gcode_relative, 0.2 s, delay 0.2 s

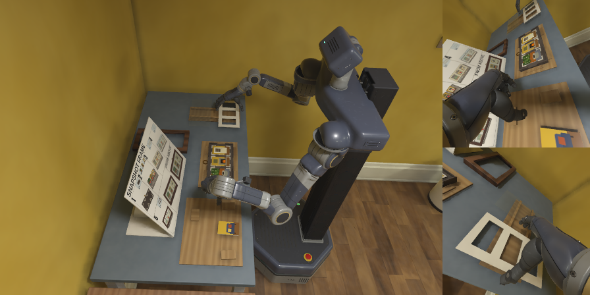R 412 -378 851, 1 6 -100, 100 0 1, 96, tips 15 -24 116, 21 117 117, 4 118 118, -13 119 114, -28 116 94. L 474 242 903, 0 -1 -100, -36 93 -1, 39, tips 15 -10 125, 15 -84 126, 6 -44 74, -10 -41 66, -22 -39 59. Base. Camera 480 993 1951, -2 -70 -72, -100 -2 4

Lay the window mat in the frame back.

T1 G91 G1 X0.9 Y-0.3 Z-9.1
